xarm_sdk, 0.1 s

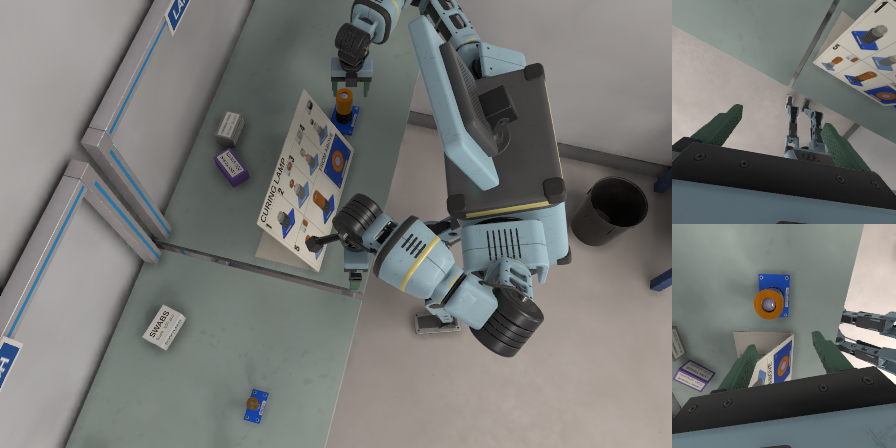R 391 -309 206, 0 0 -100, -100 0 0, 76. L 392 272 399, 0 0 -100, 0 -100 0, 110. Base. Camera 428 682 1521, 0 -40 -92, -100 0 0
right.set_servo_cartesian([391.4, -309.2, 206.0, -179.7, 0.2, -90.1])
right.set_gripper_position(585)
left.set_servo_cartesian([392.3, 272.2, 398.8, 180.0, 0.0, 0.0])
left.set_gripper_position(850)
base.move(0.0, 0.0, 0.0)

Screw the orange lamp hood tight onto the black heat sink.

right.set_servo_cartesian([385.4, -292.0, 219.0, -180.0, 0.3, -90.1])
left.set_servo_cartesian([392.3, 271.9, 398.8, 180.0, -0.1, 0.0])
